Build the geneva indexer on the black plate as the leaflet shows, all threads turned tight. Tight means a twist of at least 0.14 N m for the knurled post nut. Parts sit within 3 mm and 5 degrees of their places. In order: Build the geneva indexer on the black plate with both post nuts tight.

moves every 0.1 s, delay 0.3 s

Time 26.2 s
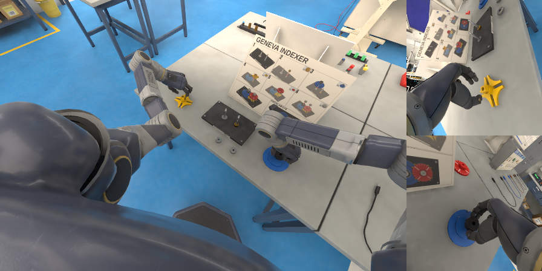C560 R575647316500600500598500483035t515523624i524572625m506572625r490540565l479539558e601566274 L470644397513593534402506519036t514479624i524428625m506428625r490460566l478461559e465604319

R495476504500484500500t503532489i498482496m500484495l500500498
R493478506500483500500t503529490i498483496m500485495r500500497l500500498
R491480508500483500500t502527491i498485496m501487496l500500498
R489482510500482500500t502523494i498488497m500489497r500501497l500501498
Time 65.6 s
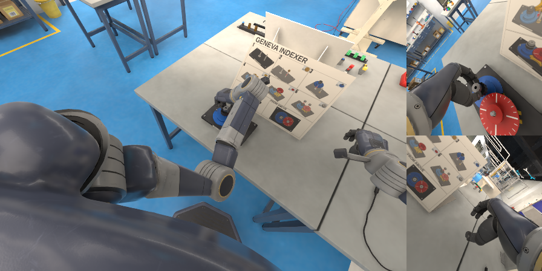C560 R626627315522594527539466586044t515518624i524576625m506576625r490540566l478539560e623556209 L522639369500600499543499410019t516470624i524435625m506436624r490460560l479459555e499611276

L499500499500551499500t500488496
L499500499500551499500t499489497i499505499m500504499r500499499
L499500499499551499500t499490497l500499499e498494528
L499500499499551499500t500487496i499507498m500506497r499498499
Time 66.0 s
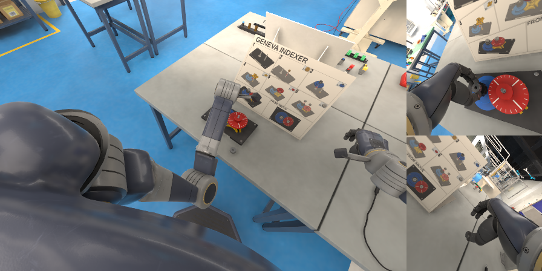C560 R626627315523594527538466586044t515518624i524576625m506576625r490540566l478539560e623556209 L522639369499600500467500405020t515471624i524435625m506436625r490459557l479459552e490617278

L499500499499551499500m500506497
L499500499499551499500
L499499499500551500500t501485496e501476544
L499499499500551500500t501483495i499507498m500507498
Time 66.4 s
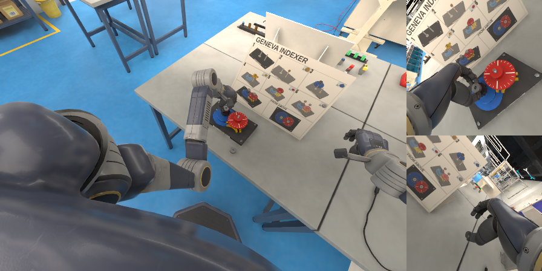C560 R626627315523594527538466586044t515518624i524576625m506576625r490540566l478539560e623556208 L522639369499600500411499455020t514471624i524435625m506435625r490458556l478458551e489614292

L499499499500550499500t501482495i499508498
L499499499500546499500
L499499499500540500500i499507498
L499499498500524500500t502484495
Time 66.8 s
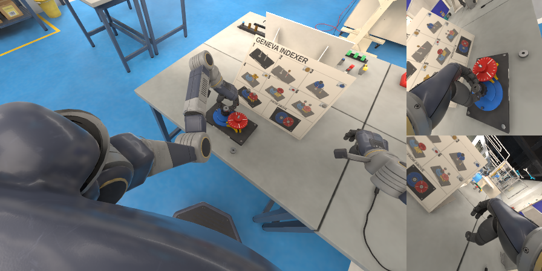C560 R626627315523594527539466586044t515518624i524576625m506576625r490540566l478539560e623556208 L522640369499600500405499531020t514471624i524436625m506436624r490458556l478458551e488603310

Lt501486496i499506499m499506498
Lt501487496i499505499
Lm500505498
Lt501491498i499504499m500503499
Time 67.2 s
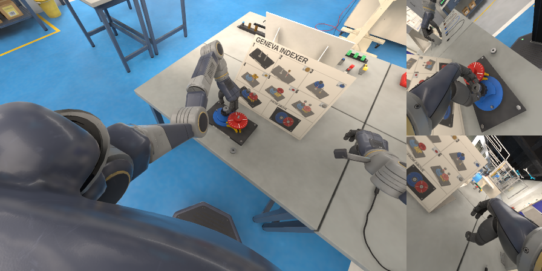C560 R626627315523594527539466586044t515518624i524576625m506576625r490540566l478539560e623556208 L522639369500600500430500572020t514471624i524436625m506436625r490458556l478458551e486595319

Lt501497500i500501500m500501500
L499499499500498500500t500501500i500499500m500499500
L499500499500495500500t500502500i500498500m500498500
L499500499500490500500t500503500i500496500m500497500
L499500499500477500500t500503500i500496500m500496500
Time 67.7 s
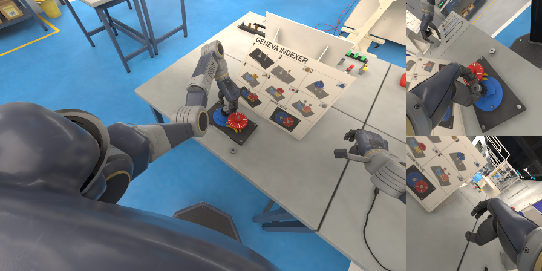C560 R626627315523594527539466586044t515518624i524576625m506576625r490540566l478539560e623556208 L522639369500600500430500571022t514472625i524435625m506436625r490458556l478458551e487595319

L499500499500463500500e506525472
L499500499500454500500t501502500i500498500r500502503l500500502
L499499499500450500500m500499500r500502506l501502505
L498499500501450500500r500502506l501503506
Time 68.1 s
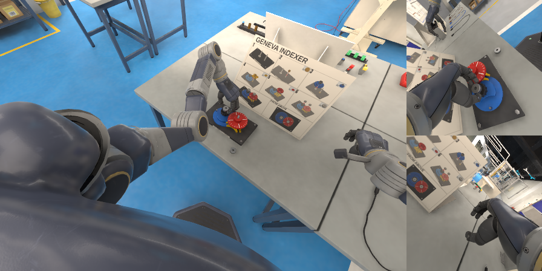C560 R626627315523594527539466586044t515518624i524576625m506576625r490540566l478539560e623556208 L522639369500600500414500550029t513475624i524431625m506432625r490458556l478458551e488602311

L498500500500450500500r500500503l500501503
L499500499500449500500m501499500r500500502l500500502e501516459
L499500499500449500500r500500502l500500502
L499500499500449500500
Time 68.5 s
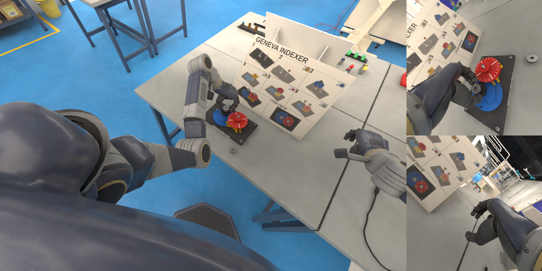C560 R626627315522594527539466586044t515518624i524576625m506576625r490540566l478539560e623556208 L522639369500600500403500477032t514477624i524430625m506430625r490460562l479460556e488613293

L500500500500449501500r500500502
L500499500500450501500r500500502l500500501e513497480
L500499500501450500500
L500500499500449501500
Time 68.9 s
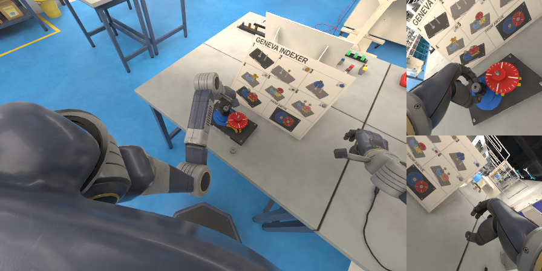C560 R626627315523594527539466586044t515518624i524576625m506576625r490540566l478539560e623556209 L522640369500600499447499415032t514477624i524430625m507429625r490460564l478460558e489617279

L500500499500449501500l501501501
L500500499500449501500
L500499499499449501500
L499499500499449501500
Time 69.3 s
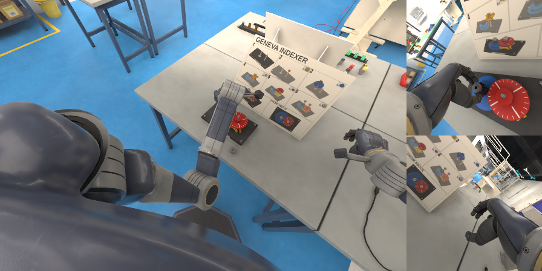C560 R626627315523594527539466586044t515518624i524576625m506576625r490540566l478539560e623556209 L522639369501600500521500402032t514477624i524430625m507429625r490460566l478460559e498612276

L499499500500449501500
L499498500500453501500
L499497500500460500500
L498498499500477500500
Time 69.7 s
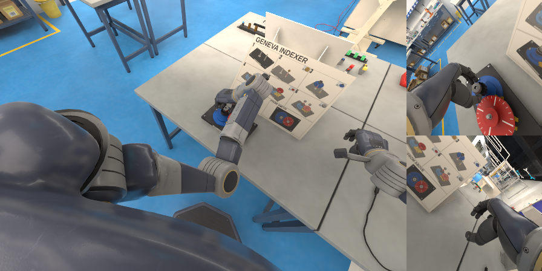C560 R626627315523594527539466586044t515518624i524576625m506576625r490540566l478539560e623556209 L522640369500600500584500445032t514477624i524430625m507429625r490460566l479461560e510598287

L498499499500493500500
L499499499
hold
Lt501495500i500504500m500504500
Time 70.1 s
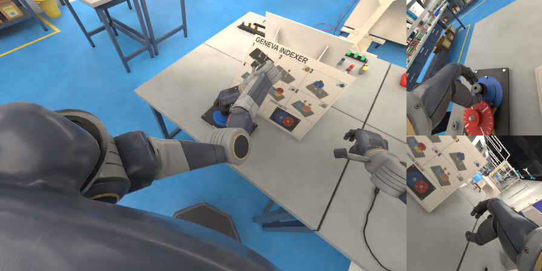C560 R626627315523594527539466586044t515518624i524576625m506576625r490540566l478539560e623556208 L522639369499600500599501490032t514477624i524430625m507429625r490460566l479461560e512589297

Li500505500
Lt500495500i500505500m500505500
L498500499500501500500t500499500i500501500m499500500
L498500499500502500500t501491498i500503499m499503499r500500499l500500499
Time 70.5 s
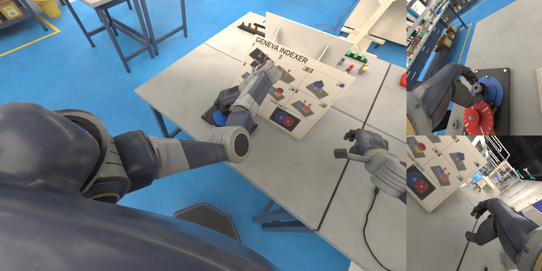C560 R626627315523594527539466586044t515518624i524576625m506576625r490540566l478539560e623556208 L522639369500600500599500490028t515475624i524432625m507431625r490460566l479461560e512589297

L498500499500505499500t502480494i499508497m499507497r500500497l500500497
L498499500500510499500t502478493i499510497m500509497l501500497e501505490
L498499500500523500500t502479493r500500497
L498500500500536500500r500500497l501499497
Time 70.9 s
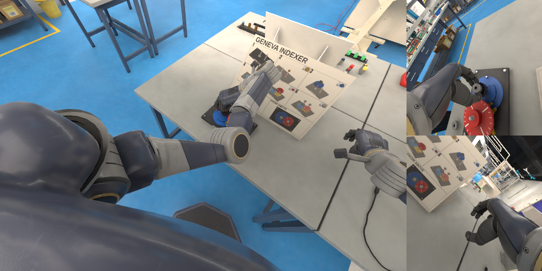C560 R626627315523594527539466586044t515518624i524576625m506576625r490540566l478539560e623556208 L522639369500600500599500487022t515472624i524435625m506435625r490460565l479461559e512590296

L498499499500545500500t502477492i498511497m500509497
L498499500500549500500t502479493m500508497r500500497l500500498
L498500500501551500500t501480493i498511497r500499497l500500498
L499500500501551500500t500482494i498510497m500506497l500500498e474527480
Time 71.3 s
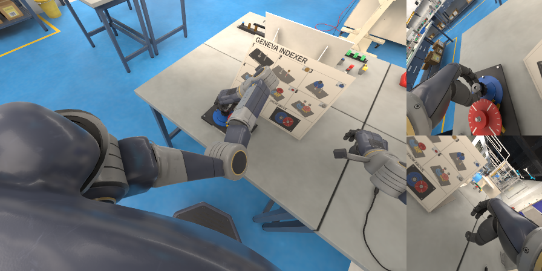C560 R626627315522594527539466586044t515518624i524576625m506576625r490540566l478539560e623556209 L522640369500600499585499448020t515470624i524435625m506436624r490460561l479460555e508601284

L499500500500551500500t500483495i499509498m500505498r500499498l500499498
L499500500500551499500t500485496i499508498r500499498
L499500500500550499500t500486496m500505499l500499499
L499500499500550500500t500487496i499507498m500504499r500499499l500499499
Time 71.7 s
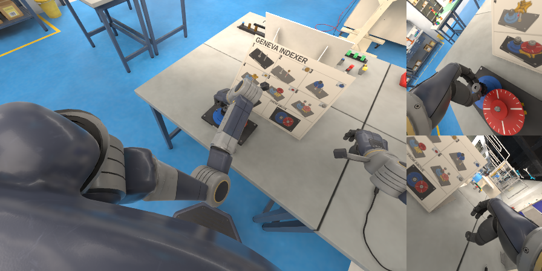C560 R626627315523594527539466586044t515518624i524576625m506576625r490540566l478539560e623556209 L522640369499600500524500403020t516470624i524435625m506436624r490459558l479460553e497613275

L499500499499551500500r500499499
L499500499499551499500t499489497i499506498l500499499e499494529
L500500499499551499500r499499499
L500500499499551499500
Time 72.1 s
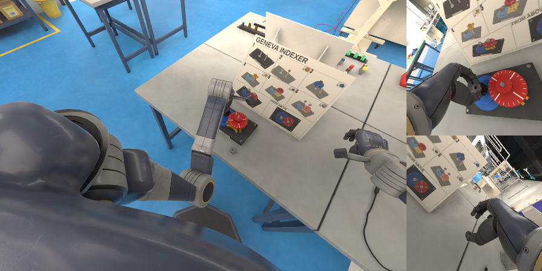C560 R626627315523594527538466586044t515518624i524576625m506576625r490540566l478539560e623556209 L522639369499600500450500413020t516470624i524435625m506436625r490458557l478459552e489617280

L499500499500551499500t500488497
L499499499500551499500t501487496
L499499499500551500500t501486496i499506498e499473544
L499499499500550500500
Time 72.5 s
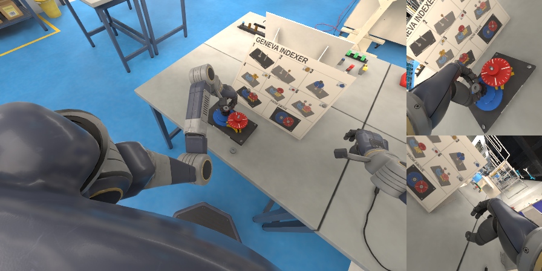C560 R626627315523594527539466586044t515518624i524576625m506576625r490540566l478539560e623556208 L522640369499600500404499473020t514471624i524436625m506436625r490457556l478458551e489611296

L499499499500546500500m500505498
L499499499500540500500t501485496i498507499
L498499498500524500500
hold
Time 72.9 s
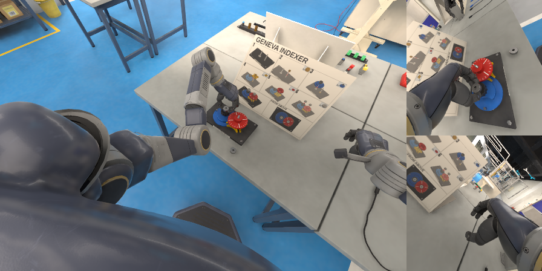C560 R626627315523594527539466586044t515518624i524576625m506576625r490540566l478539560e623556208 L522640369500600500412499548020t514471624i524436625m506436625r490457556l478458551e488599314

Lt501486496i499507498
Lt501487497
Lt501491498i500504499m500503499
Lt500497500i500501500m500501500
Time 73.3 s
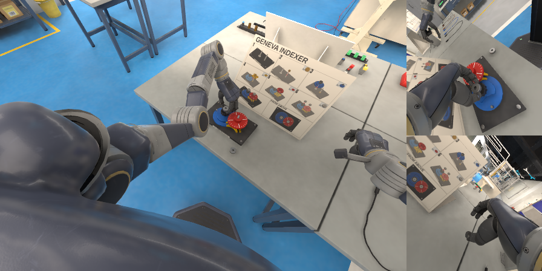C560 R626627315523594527539466586044t515518624i524576625m506576625r490540566l478539560e623556208 L522640369500600500430499571020t514471624i523436625m506436624r490457556l478458551e487595318

L499499499500498500500t500501500i500499500m500499500
L499500499500495500500t500502500i499498500m500498500
L499500499500490500500t500503500i499496500m500497500
L499500499500476500500t500503500i500495500m500496500
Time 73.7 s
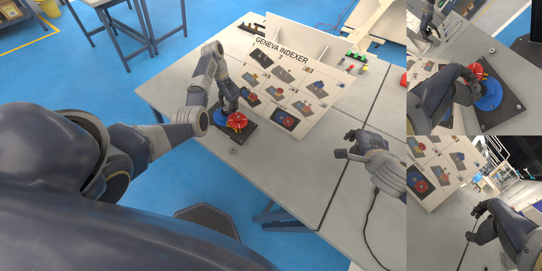C560 R626627315523594527539466586044t515518624i524576625m506576625r490540566l478539560e623556208 L522639369500600500430500571022t514472625i524435626m506435625r490457556l478458551e487595318

L499500499500463500500
L499499499500455499500t501502500r500500503l500501503e507527464
L499499499500450500500r500501504
L499500499500449500500r500502507l501502506
